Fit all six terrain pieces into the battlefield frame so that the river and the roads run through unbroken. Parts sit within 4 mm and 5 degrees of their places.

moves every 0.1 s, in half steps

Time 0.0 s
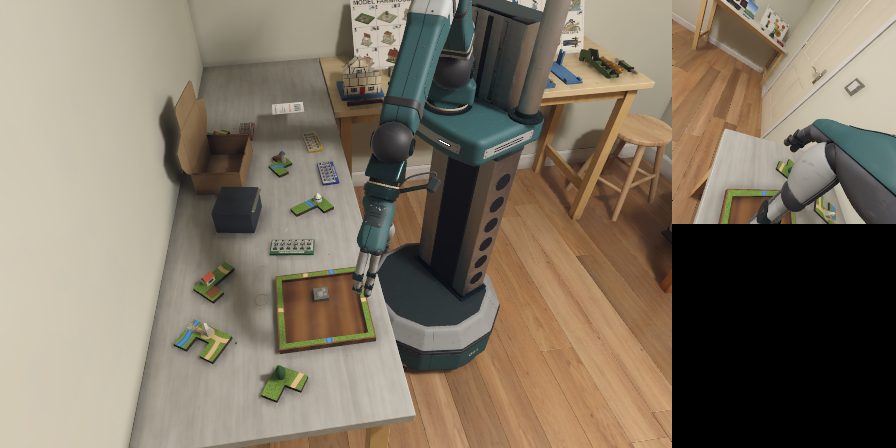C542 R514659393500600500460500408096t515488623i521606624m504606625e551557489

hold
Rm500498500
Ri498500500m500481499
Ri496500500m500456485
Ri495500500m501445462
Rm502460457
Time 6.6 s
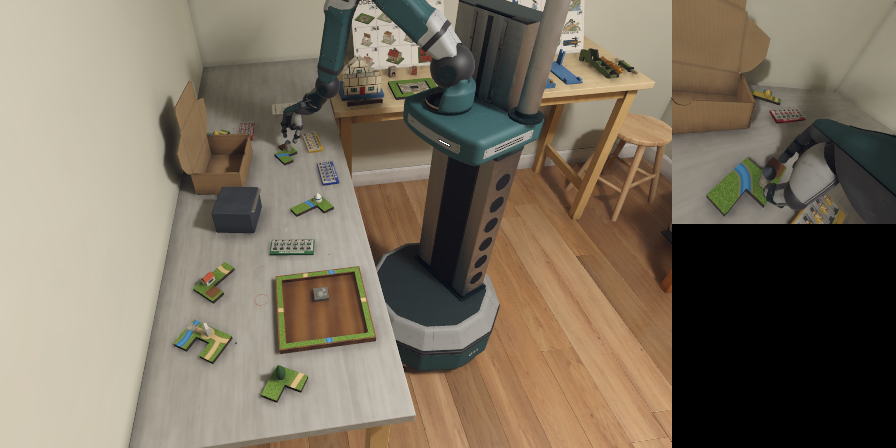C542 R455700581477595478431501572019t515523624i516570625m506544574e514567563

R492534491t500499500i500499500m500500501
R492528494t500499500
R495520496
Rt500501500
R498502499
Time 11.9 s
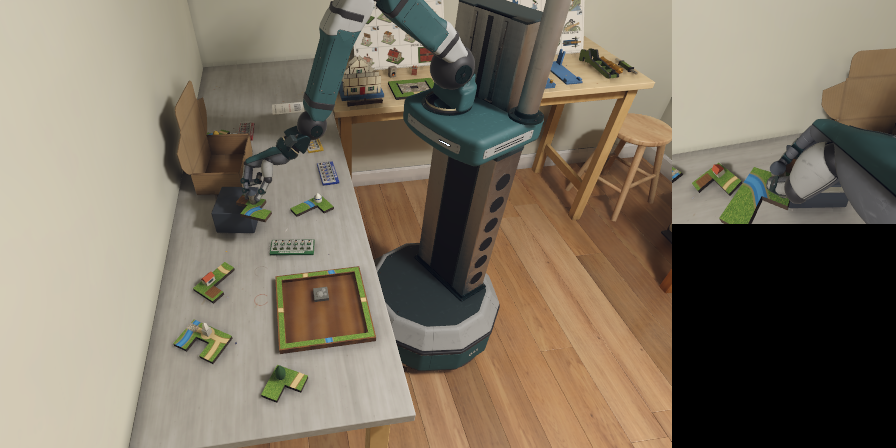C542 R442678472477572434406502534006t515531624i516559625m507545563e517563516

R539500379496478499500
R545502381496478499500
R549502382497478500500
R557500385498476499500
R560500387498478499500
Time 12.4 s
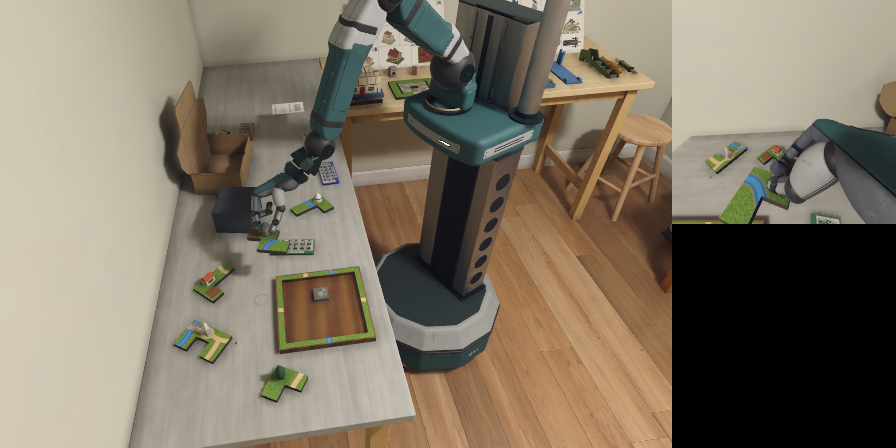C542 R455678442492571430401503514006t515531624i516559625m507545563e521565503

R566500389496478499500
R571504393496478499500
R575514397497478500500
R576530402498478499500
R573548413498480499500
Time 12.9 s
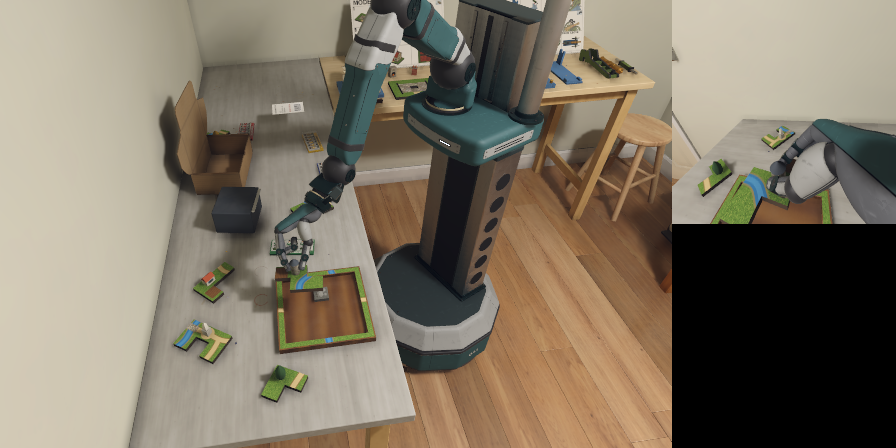C542 R474683415507570428400504494006t516531624i516559625m507545563e527569490

R568558426497484498500
R555560444496488499500
R540558460497490500500
R524544478
R512528491500498500500t501508498i501492498
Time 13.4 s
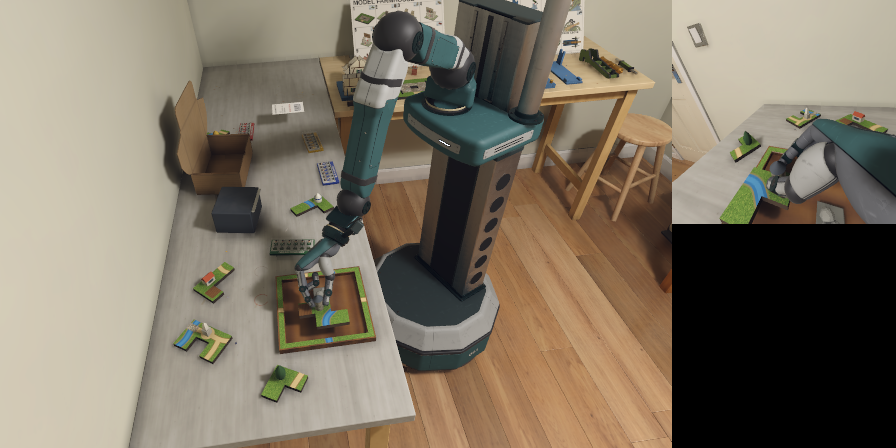C542 R485696403513568428401504486006t516531624i516559625m507545563e528582478

R504512498t501506498i501493498
Rt501505499i501495499m500500501
Ri501494498
Rm500499502
hold
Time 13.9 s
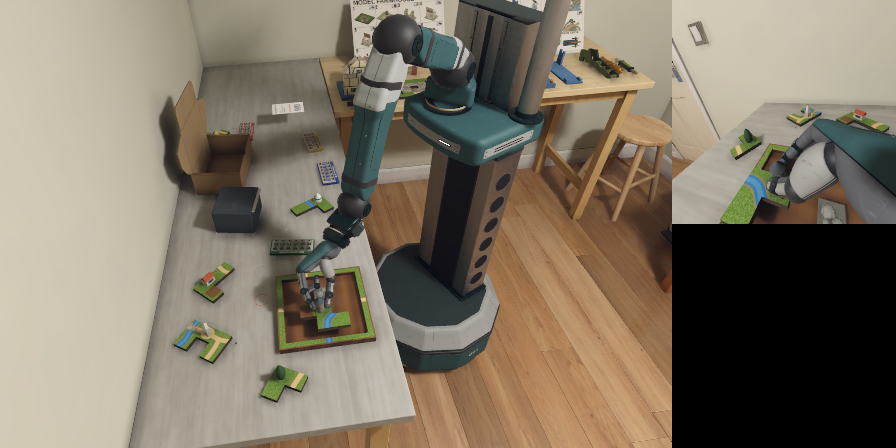C542 R485698403513568428401504485007t516530625i516560626m507544565e528583477

R500504500497500500500
R503510500495500504500
R503518500
R500524500
R500520500
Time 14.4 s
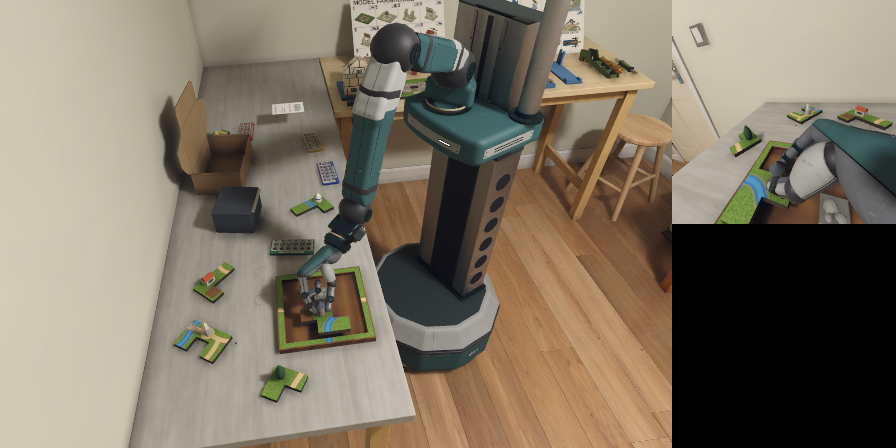C542 R485701403512567427401502485006t516530625i516560625m507544565e527587476

R499514502
R499510502
R500510500
R501510498
R501508498
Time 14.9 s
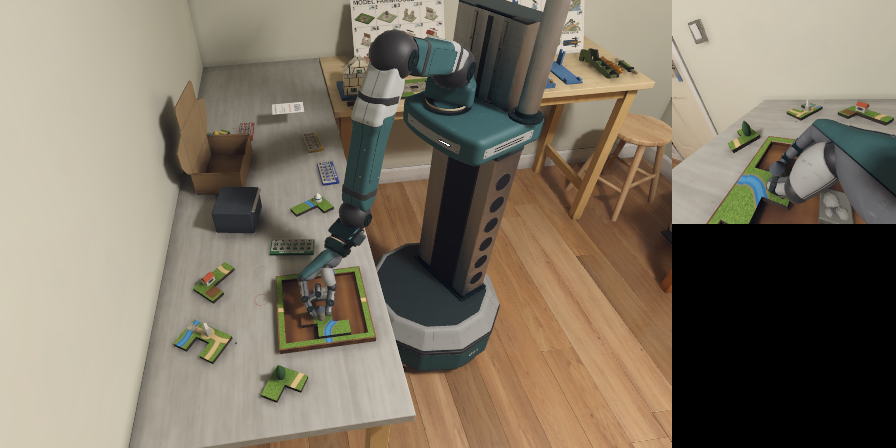C542 R485705403513567427401502485006t516530625i516560625m507544565e526589475

R501504498498500499500
R502502497
R501502498498500499500
hold
R500500500
hold
Rt500505499i500497499m500500501
Rt500501500i500499500
Rt500499500i500501500m500500499
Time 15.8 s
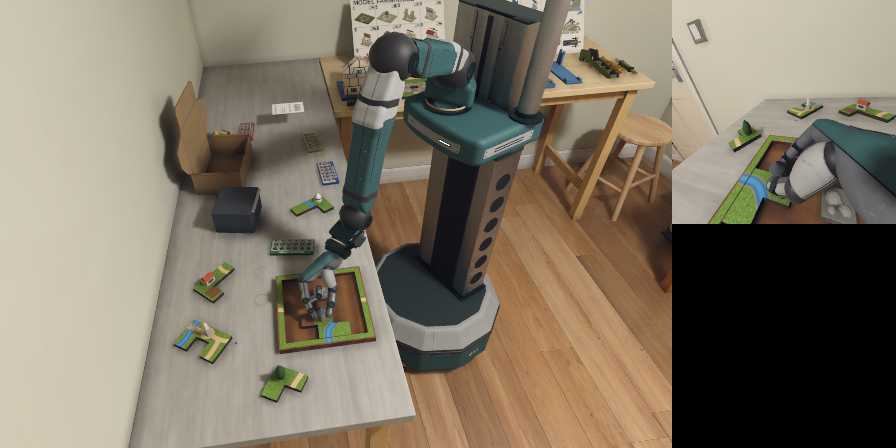C542 R485705402513566426401503485007t515530625i516560626m507544566e526590474

Rt500497500i500503500m500500499
Rt500495500i500505500
Ri499506500m500501503
Rt500499500m500500504
hold
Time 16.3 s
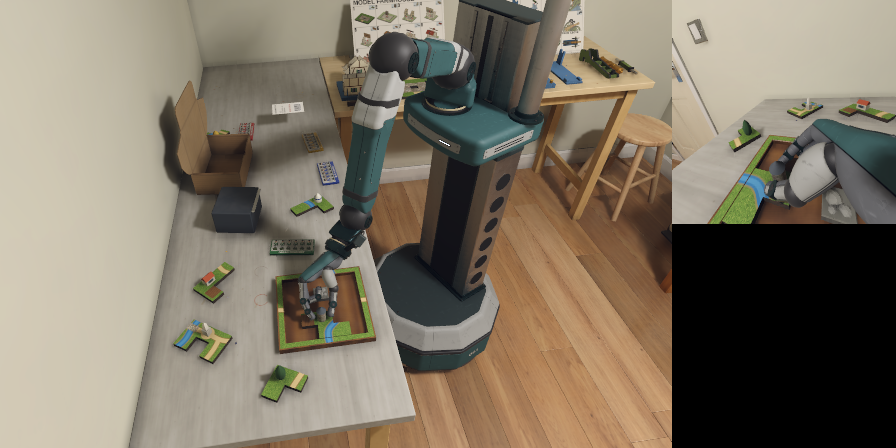C542 R485705402513566426401503485015t515525625i515567626m507544568e526590474

R500494500m500500502
R500470500t500501500m500500502
R499444502
R495424504501502498500m500500502
R488416509t500495500i500505500m499500502
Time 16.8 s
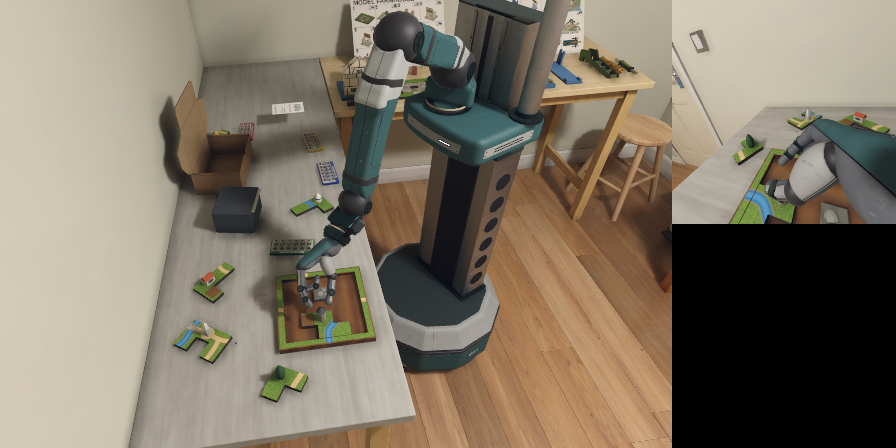C542 R485692403512566426401503486014t515526625i515568626m507544570e529582478

R466422525503506500500t500493500i501507500m499500502
R440438543504510501500i500506500m500500502
R416466562507516500500m500500502
R403488575510518497500m500500502
R402498584511520496500
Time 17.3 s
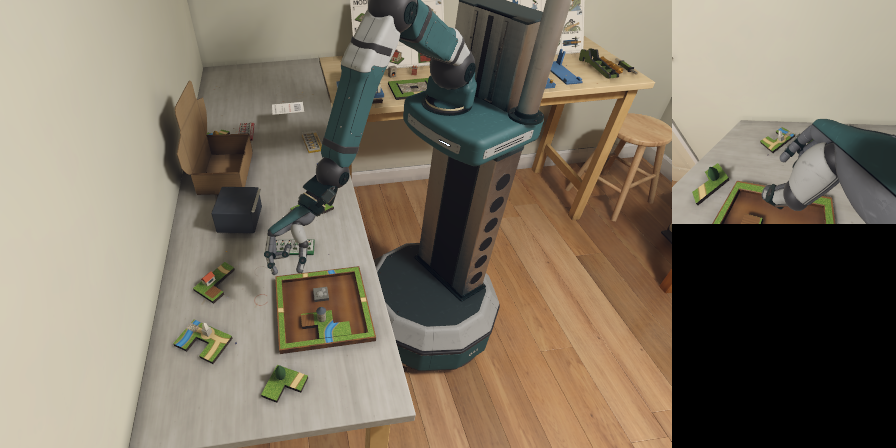C542 R465682417504571429400505499024t515520625i515574626m506544574e526571489

R403498589511520496500m500500501
R405498596511520496500
R407498600511520496500
R412500607511518496500
R415500609510518497500
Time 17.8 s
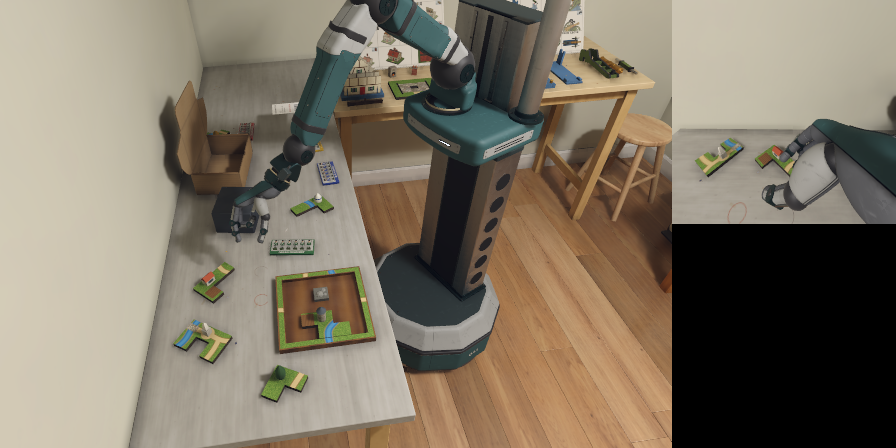C542 R441682443495577436402508517024t515519625i515575626m506544574e517570501

R421498611507518500500
R426500615507518500500
R431498618507518500500
R435498619506518502500
R439498622505518504500
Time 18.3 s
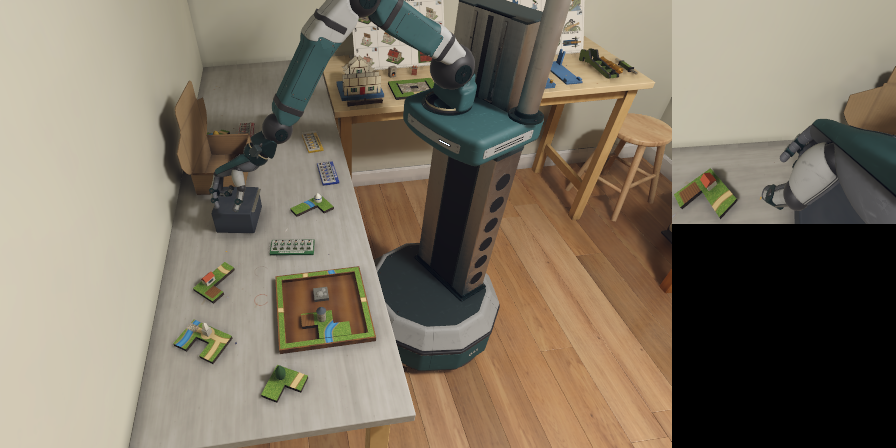C542 R423681473484580443406506534024t515519625i515575626m506544574e511570513

R443500625505518504500
R449502627506518505500
R454500628505518506500
R460500630505518506500
R464500631507516508500
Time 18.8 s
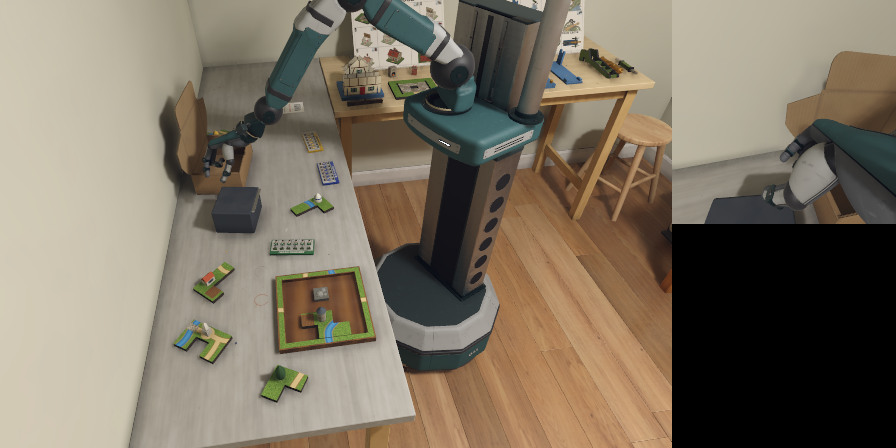C542 R410682506472582450413500549024t515519625i515575626m506544574e506571527

R469500632507516510500
R473500632507516510500
R477500633508516509500
R480500633508516509500
R482500634510516510500
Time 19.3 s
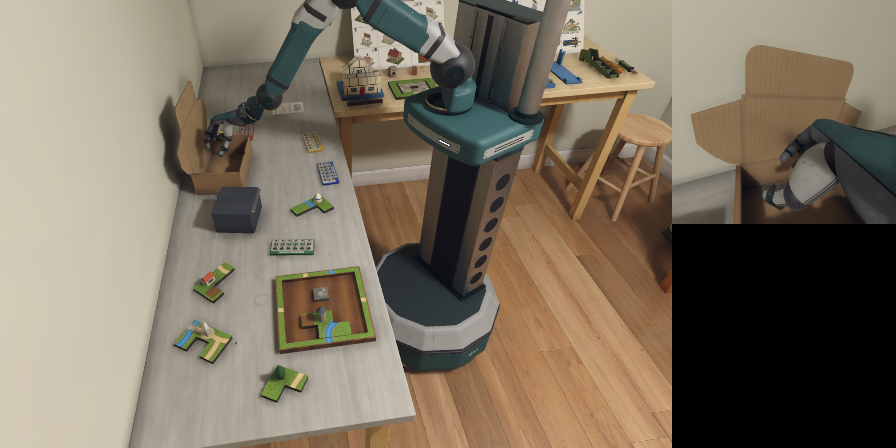C542 R402681541458582461421488561024t515519625i515575626m506544574e503574541

R486500635511514508500
R489500634512514507500
R490500633514514505500
R490500633513512502500
R489500634512512497500
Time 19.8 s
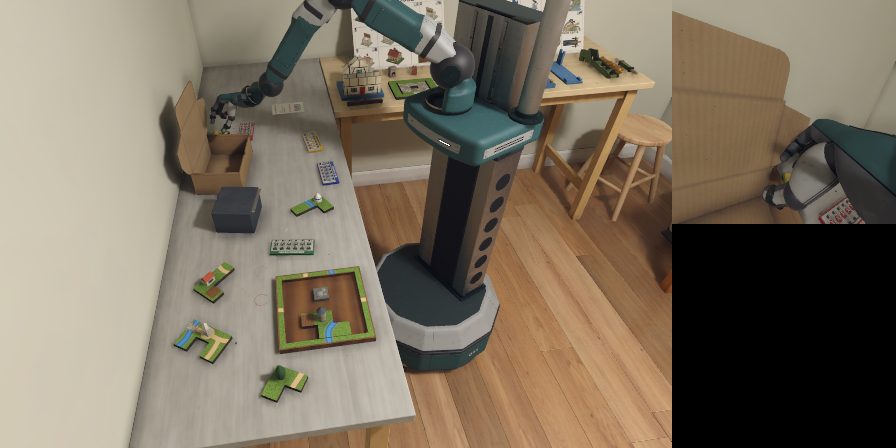C542 R399682576451584476430478568024t515519625i515575626m506544574e502578555

R482498634514510488500
R473498630511506478500
R459498607506500465500
R453498582500496457500
R460500553498494463500
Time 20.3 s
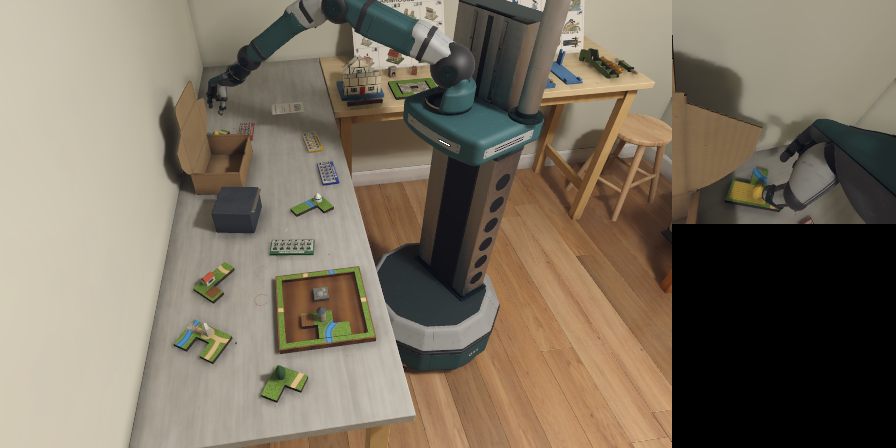C542 R390682603476595481426495567024t515519625i515575626m506544574e499591567

R473510530500494477500
R486534512500496490500
R496556502
R500552500
R500536500
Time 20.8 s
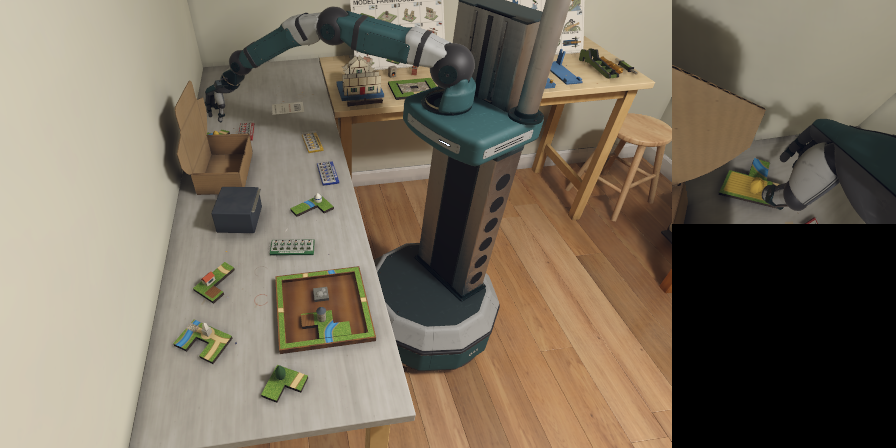C542 R387692606484597480425501566024t515519625i515575626m506544574e495606569

R500516500
R500506500
hold
hold
R498514496t500501500i500499500
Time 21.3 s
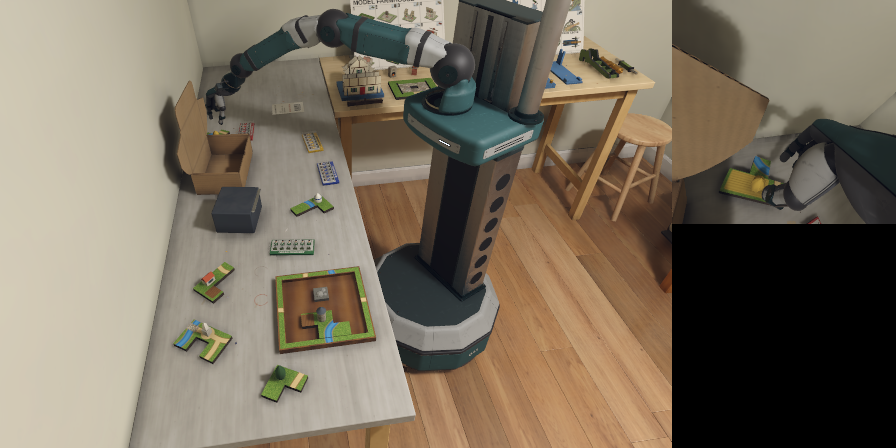C542 R387694606483597480425500566024t515519625i515575626m506544574e495608569

R496528495
R496536492500498500500
R494536491
R493536492
R495536494t500502500i500498500
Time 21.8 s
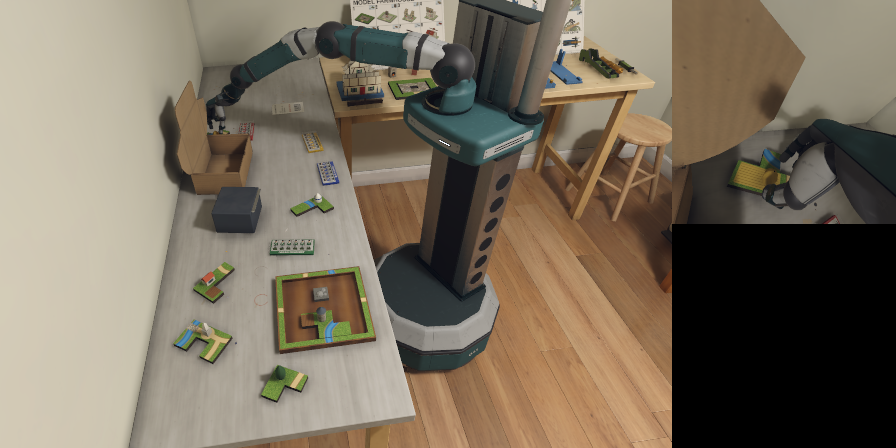C542 R386704604484597480424500565023t515520625i515574626m506544574e494615569

R496530495t500506499i501494499m500500499
R496518495t500502500i500498500m500500501
R498510499
R500502500m500500501
Rt500499500
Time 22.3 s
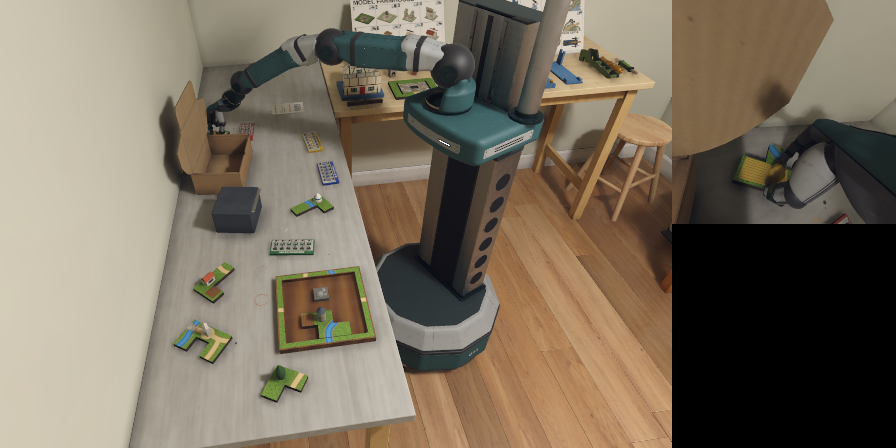C542 R385707603483597480424500565020t515523625i515572626m506543575e493620569

hold
Rt500506500i500494500
Rt500506500
Rt500506500i500494500
Rt500505500i500494500
Rt499505500i500494500
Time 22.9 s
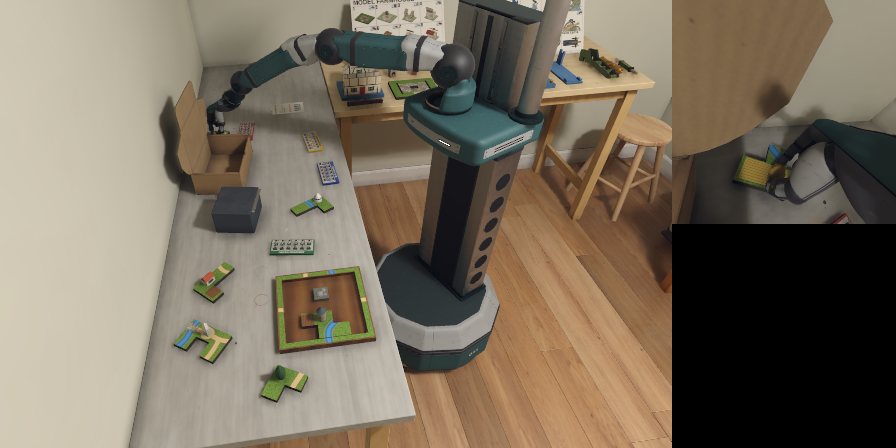C542 R385707603483597480424500565010t515529625i515565626m506543575e493620569

Rt499505500
Rt500503499i500495499m500500499
Ri501495498m500500497
hold
Rm500500497
Rm500500497
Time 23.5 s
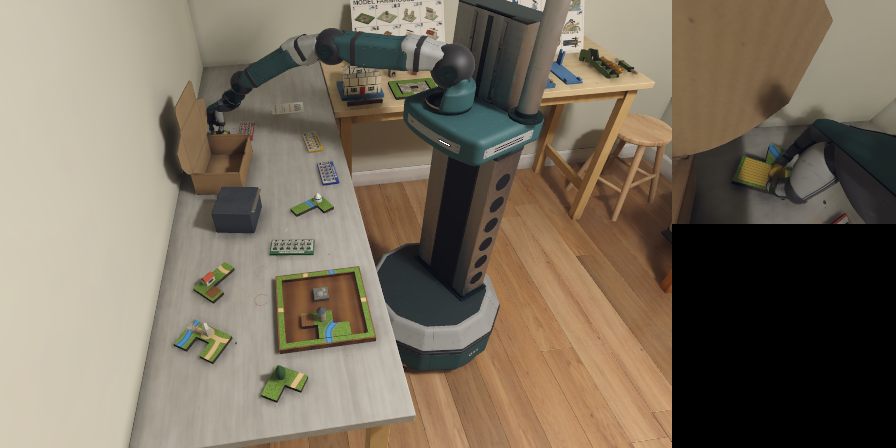C542 R385707603483597480424500565009t515529625i516563625m506544571e493620569

hold
hold
Rt501508498i501493498
R500498500t501512496i501489497m500500497
R500488500t502513496
R500476500i502488497m500500497
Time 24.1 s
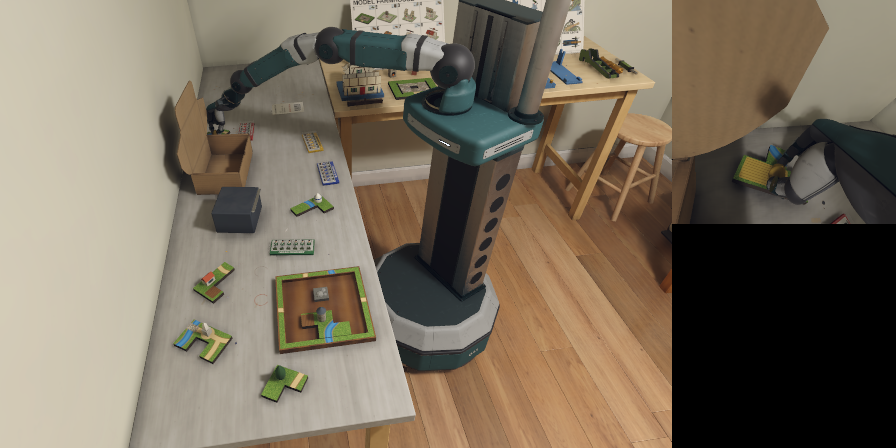C542 R385706603483597480424500565007t516531624i515563626m507544567e493619569

R500460500m500500497
R500454500t501511497m500500497
R498466499
R500488500501498498500t500511497m500501498
R500500500
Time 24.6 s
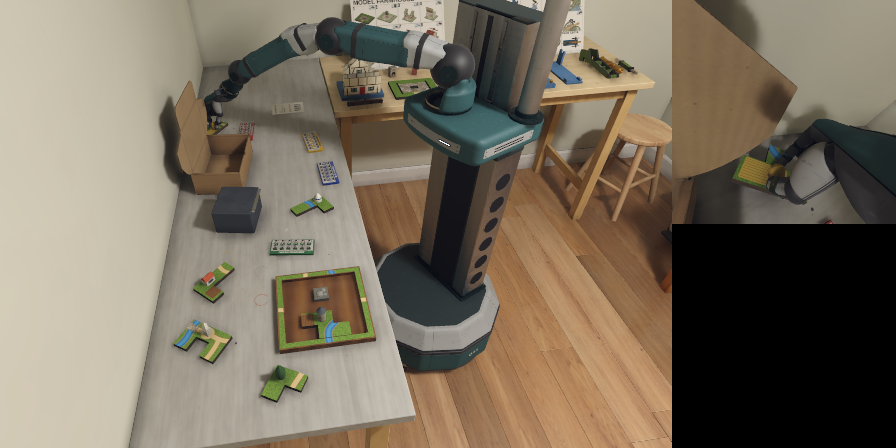C542 R385698603484597480423500564007t516531624i516563626m507544563e494613568

R500502500500500500500
R503498500
R514492501
R532484504500502500500
R558468506500504500500
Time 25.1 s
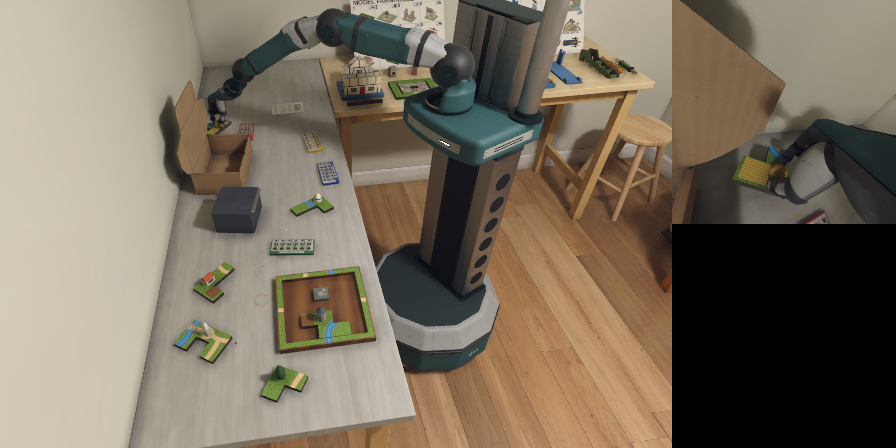C542 R390696604483597480424500565008t516531624i516563626m507545563e495607569

R578452503500506500500
R591444496
R595444487498504499500
R595446477
R595452467
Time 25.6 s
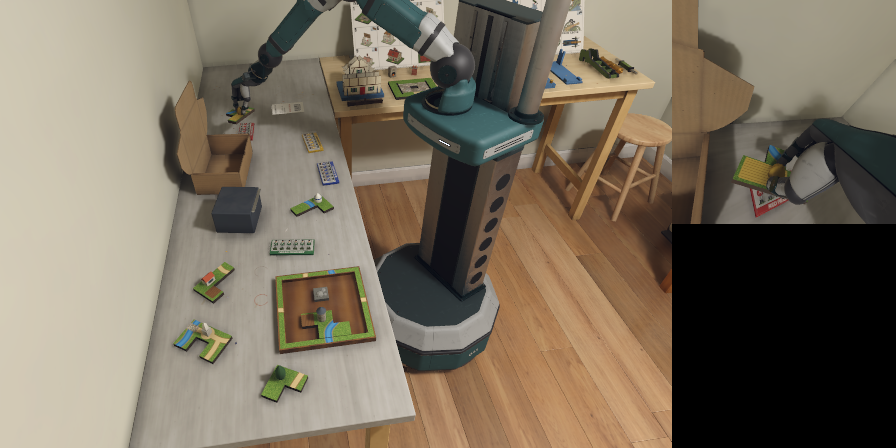C542 R414682601481596481427499568008t516531624i516563626m507545563e507577567

R595460457
R592470447500498497500
R588482439500496497500
R585494431500494497500
R576512422500492497500
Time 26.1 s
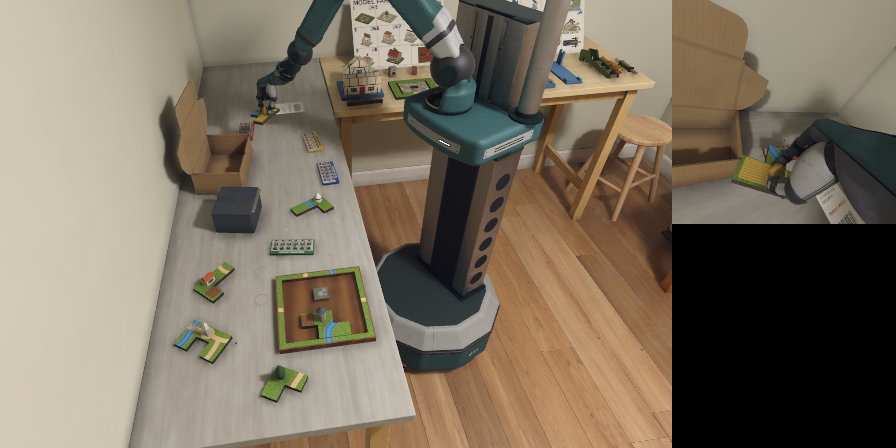C542 R438677585482597481425499566008t516531624i516563626m507545563e521559559

R567530418498490499500
R555550416498488499500
R542564424498488499500
R527574438498488499500
R516578452498490499500
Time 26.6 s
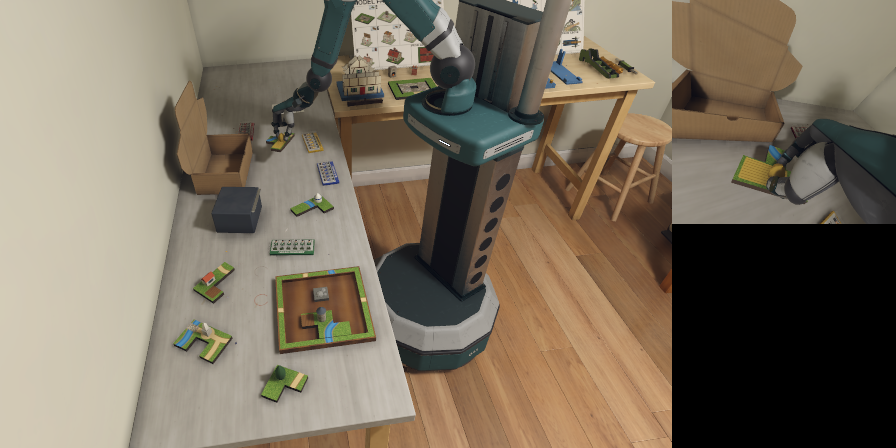C542 R450692567485597479418500558008t516531624i516563626m507545563e518560555

R508570469500494500500
R503556482500496500500
R502538491
R501524496
R498510499
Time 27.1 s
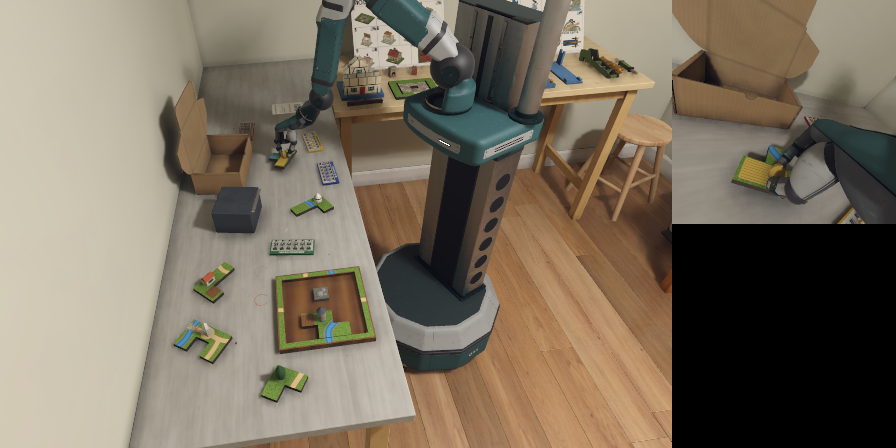C542 R451704563486597479417500556008t516531624i516563626m507545563e509569555

hold
hold
hold
R500504500t501508498i501490497
R500510500t501507498i500491497
R500510500t501505499i500493498
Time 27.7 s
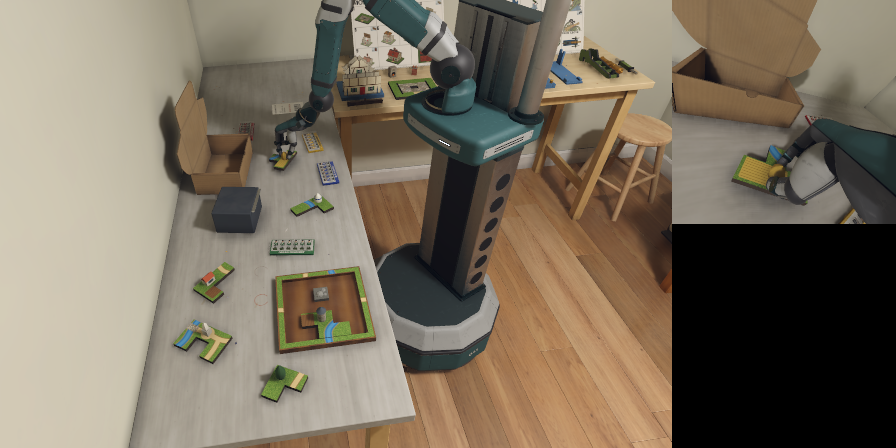C542 R451705563486597479417500556008t516530624i515562626m507545563e508570555

R500508500t501505499i501494498m500500501
R500508500t501505499i501495498m500500502
R500508500t500504499m500499503
Ri501496499
Ri500496499m500500502
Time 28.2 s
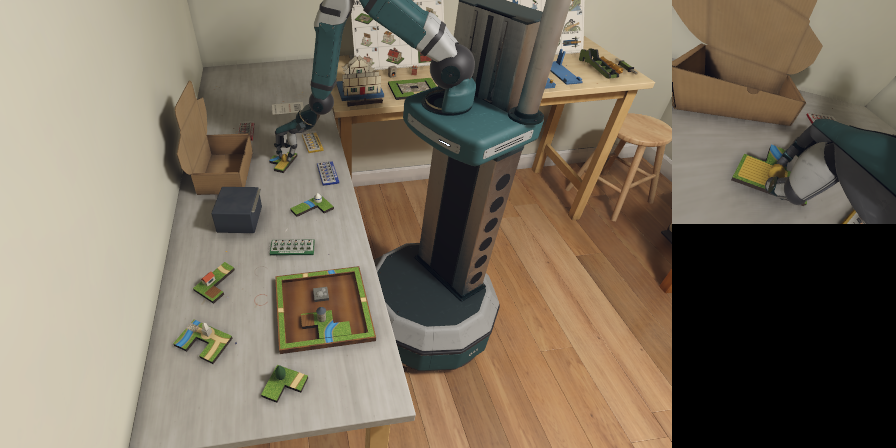C542 R451707563486597478417500556009t516529624i516563625m507544566e507572556

Rm500500502
Rm500500502
Rt500503500i501497500
Rt500501500i500499500m500500499
Rt500499500i500501500
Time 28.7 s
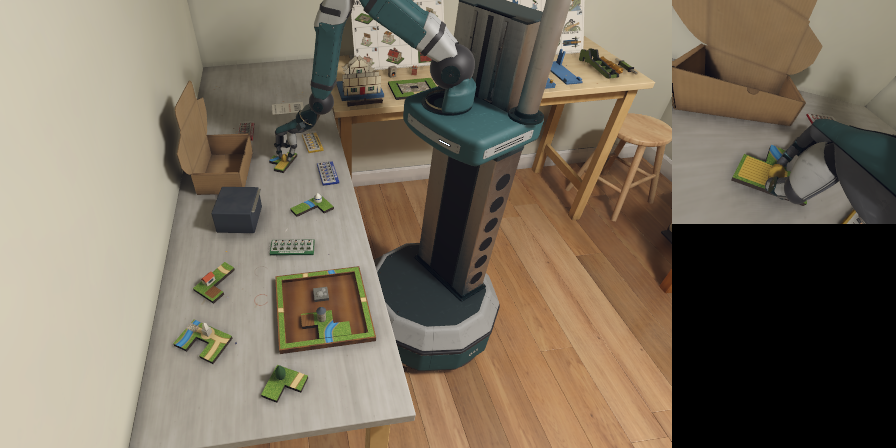C542 R451707563486597479417500556010t516529625i515564626m507544567e507572556

Rt500497500i500503500
Rt500495500i500505500
Rt500493500i500507500m500500502
Rt500496500m500501504
Rt499498500m500499505
Rm499500505
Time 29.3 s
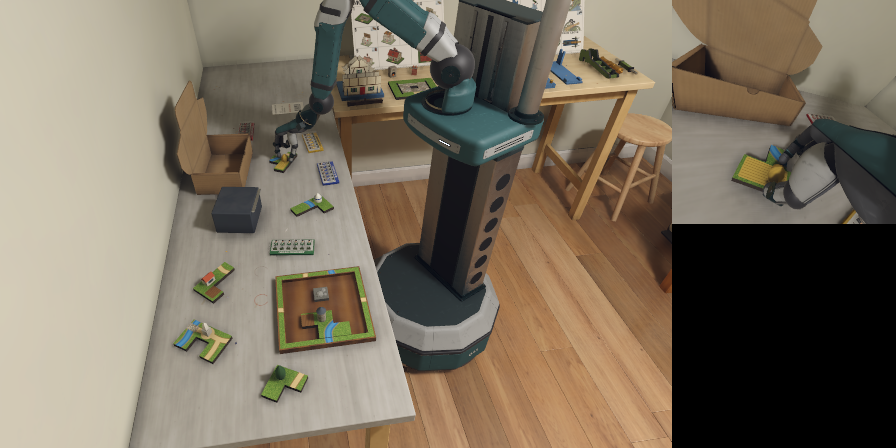C542 R451707563486597479417500556020t516522625i515571626m507544570e507572556

Rm499500504
R500498500501498498500
R500492497508488496500
R499486494516478492500
R499488494524464488500
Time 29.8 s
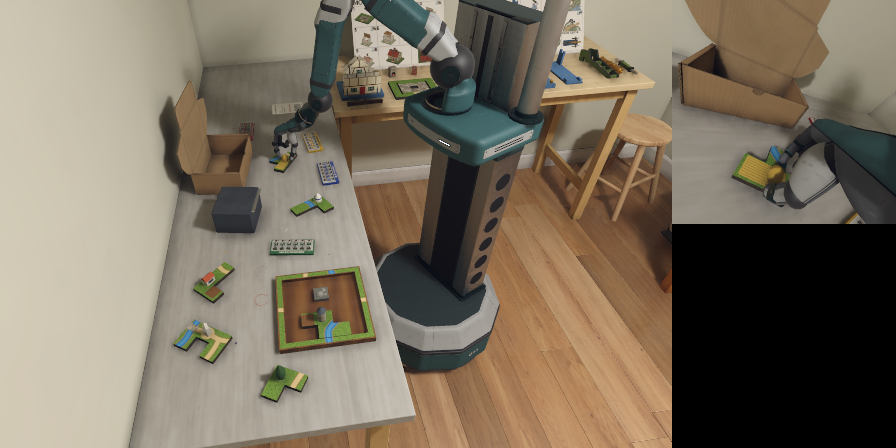C542 R451706563490598483413500549020t515522625i515572626m506544574e508570555

R498494493530454487500
R496498492533450490500
R498502493532452491500
R499510494528460493500
R501514496522468497500
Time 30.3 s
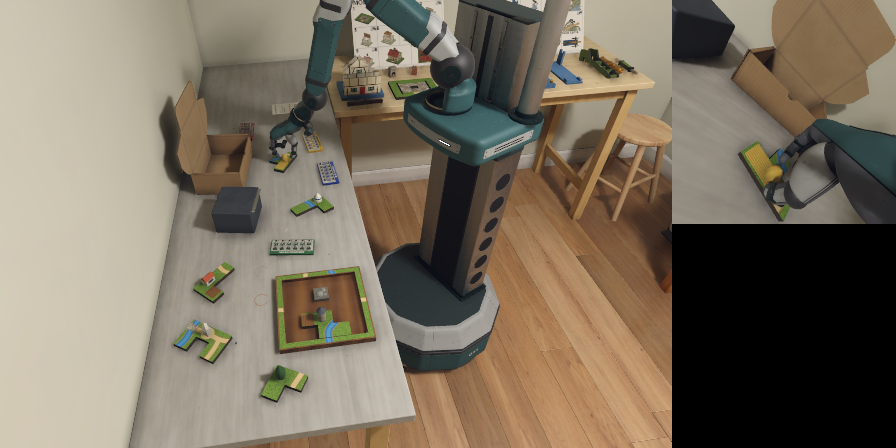C542 R451706563501600510400500509020t515522625i515572626m506544574e508570552

R501510496513482500500
hold
hold
hold
Rt500506500i500494500
hold
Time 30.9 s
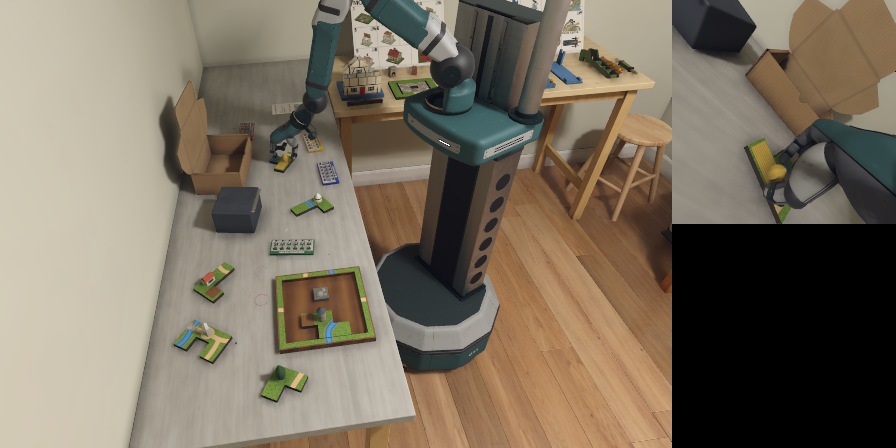C542 R451707563500599516400500501019t515523625i515571626m506544574e507571552

Rt500506500i500494500
Rt500505500i500494500
Rt500505500i500494500
Rt500505500i500493500
Rt500503499i500495499
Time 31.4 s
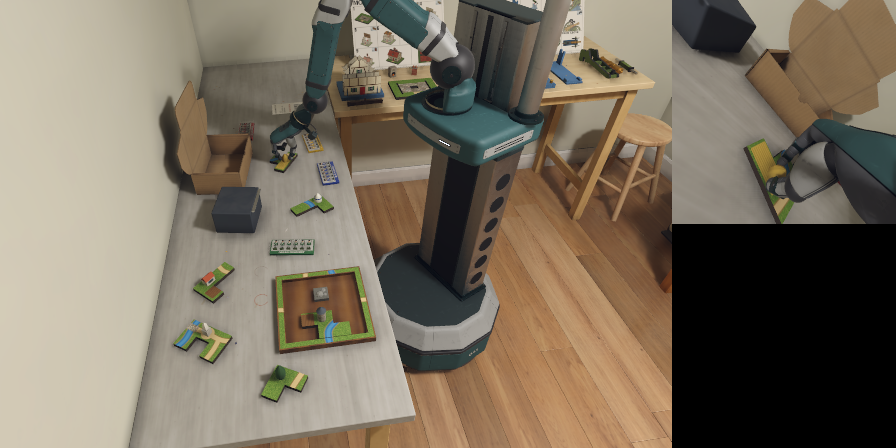C542 R451707562500599515400500501008t515530625i515563627m506544574e507571552

Rt500504498m500500498
R499500502496506499500i501496498m500500497
R499498502489516502500t500504499
R500496503480528503500m500500497
R500498503474538505500
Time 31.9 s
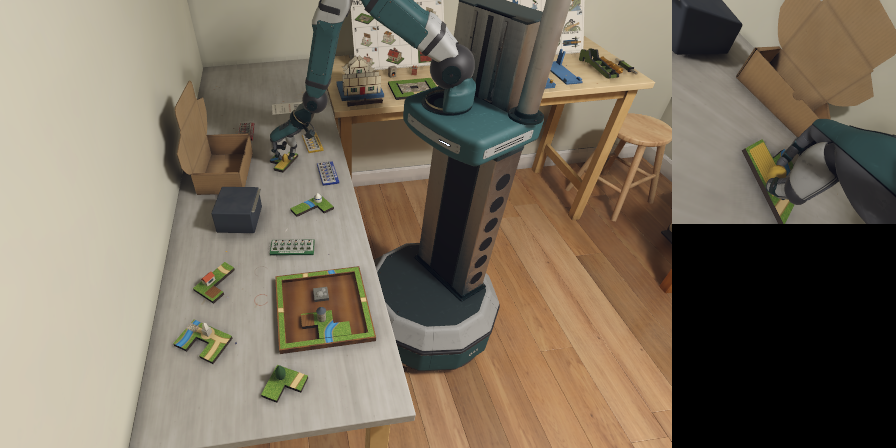C542 R451707562501600507401500512009t515529625i516563626m506544571e507571553

R499498504470544507500
R499500504468546509500
R502500504469546512500
R505502504469546514500
R505502504470544520500
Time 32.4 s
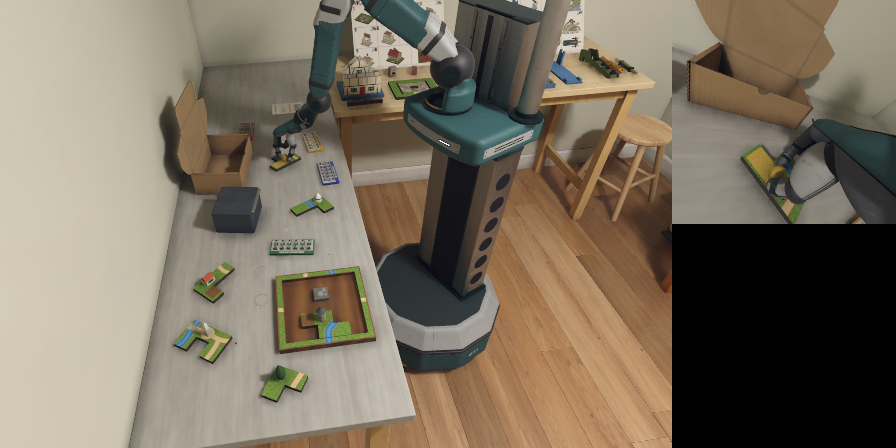C542 R451707562489597480415501552009t515529625i516562626m506544569e507571555

R505502504470542523500
R505502504473538522500
R503502502479528522500
R502504501486518515500
R502506501
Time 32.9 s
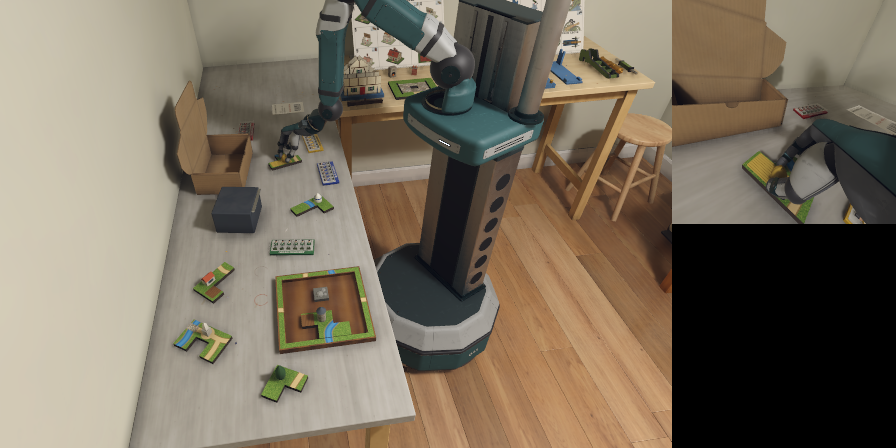C542 R451707562464587467434500575008t515530625i516562626m506544569e504576557

R502506501499502502500
R500504500
hold
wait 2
Rt501508498i500494498
R500498500t502512497i501490497m500500497
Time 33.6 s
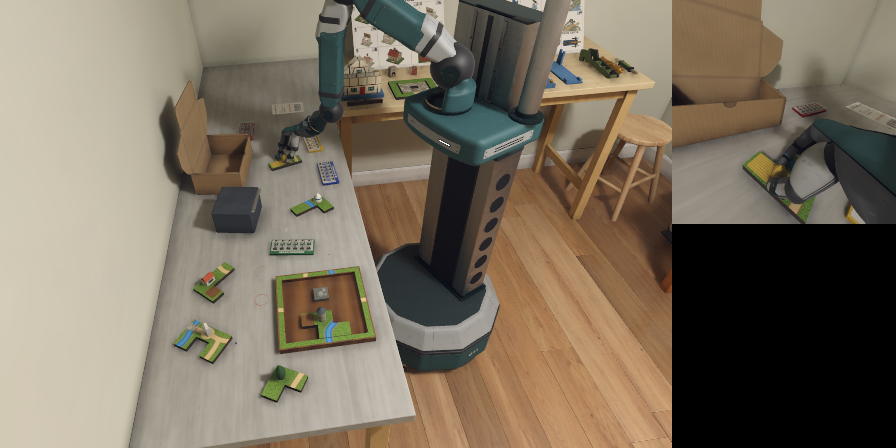C542 R451708562463587467434500575008t515530625i516562625m506544569e504576557

R500490500t502513496i501489497
R500476500m500500497
R500462500m500500497
R500454500t501511497i502488496
R500468500m500500497
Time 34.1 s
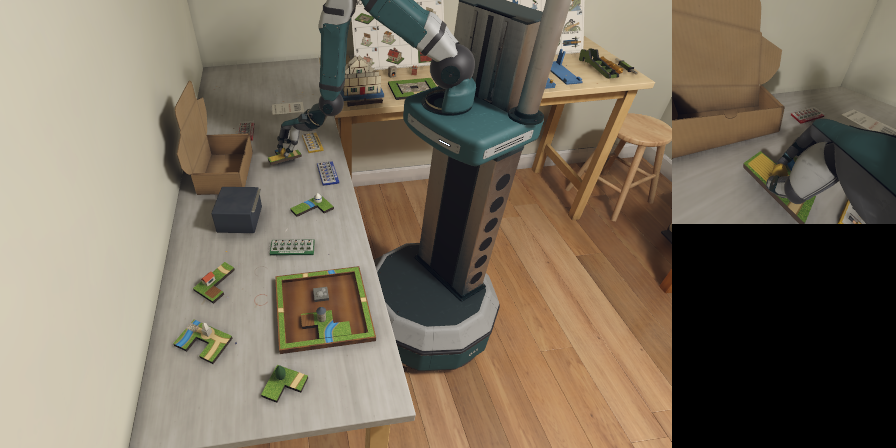C542 R451701562463587467434500575007t516532624i515562626m506544565e508570556

hold
hold
hold
R500472480500496500500
R500448457500490500500
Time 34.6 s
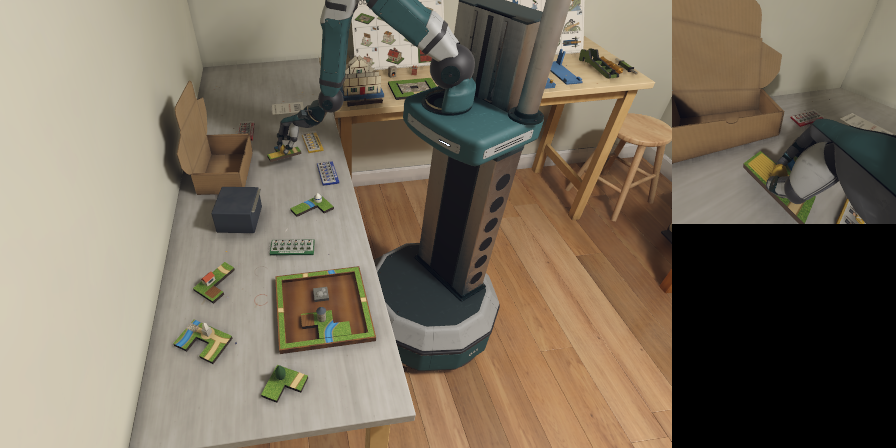C542 R451697561463587466433500575007t516531624i515562625m506544563e510567554

R501452426502482501500
R501472398500476500500
R502488381499474502500
R508496373499472502500
R516498369499470502500
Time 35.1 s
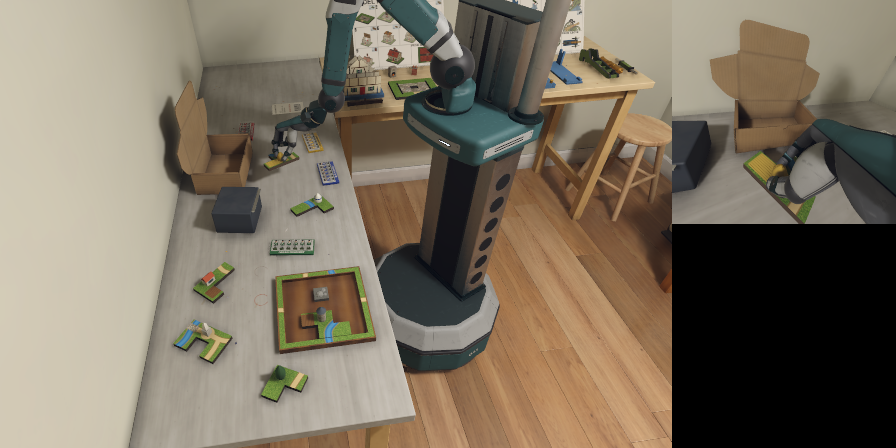C542 R452690535470587460419499559007t516531624i515562625m506544563e514561541

R520500370500470500500
R523500370500470500500
R526500369497470500500
R529500369497470500500
R530500370499468502500
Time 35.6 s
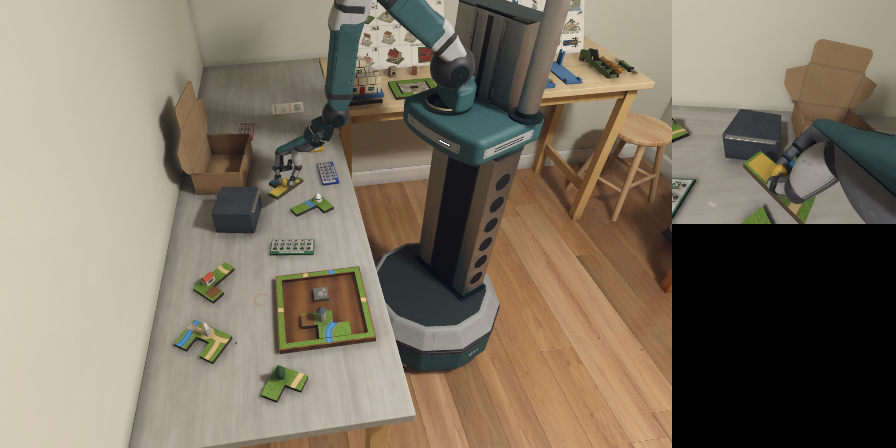C542 R459690502482586453406499535007t516531624i515562625m506544563e516561525

R533500372499468502500t500512497m500501500
R536500372497470500500
R539500372498470499500
R541500373500470500500
R545500374499470502500
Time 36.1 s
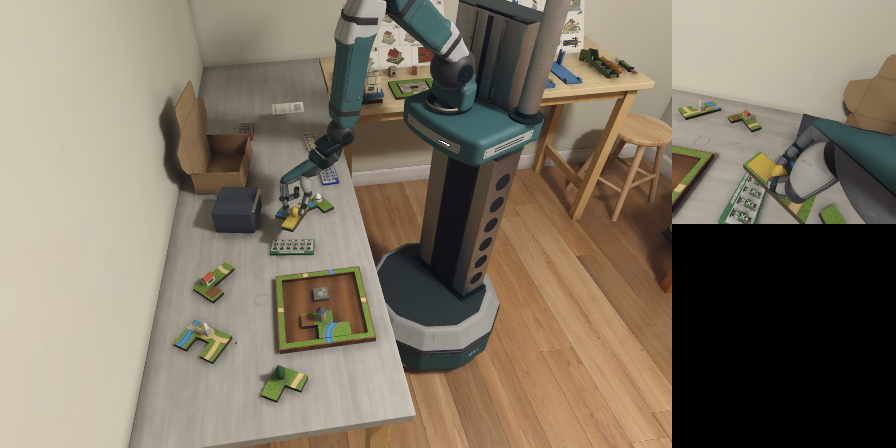C542 R468690470495586450400499508007t515531624i515562625m506545563e521562509

R547500375497472500500
R551500378497472500500
R556500379497472500500
R560500380498472499500
R562500381498474499500
